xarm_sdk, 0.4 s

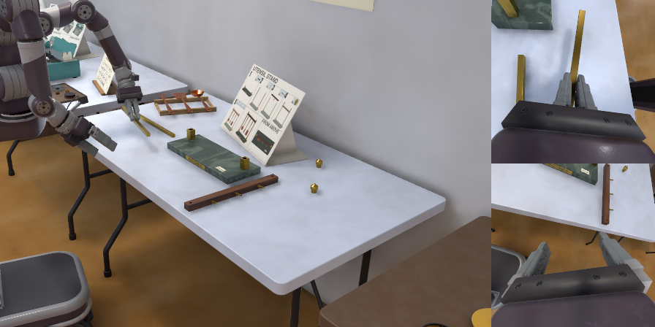R 279 -373 935, 71 -2 -71, 42 -79 44, 94. L 494 97 846, 3 -65 -76, -100 -5 0, 13. Base. Camera 15 -1952 1622, 39 82 -42, 91 -42 3
right.set_servo_cartesian([279.1, -373.1, 935.3, 148.2, -33.6, 46.8])
right.set_gripper_position(850)
left.set_servo_cartesian([494.2, 97.0, 846.0, -180.0, -40.8, -87.3])
left.set_gripper_position(119)
base.move(0.0, 0.0, 0.0)

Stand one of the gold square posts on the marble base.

right.set_servo_cartesian([279.0, -372.8, 935.4, 148.1, -33.6, 46.8])
left.set_servo_cartesian([501.1, 89.7, 852.8, -177.1, -38.0, -91.6])
left.set_gripper_position(0)
base.move(0.0, 0.3, 0.0)
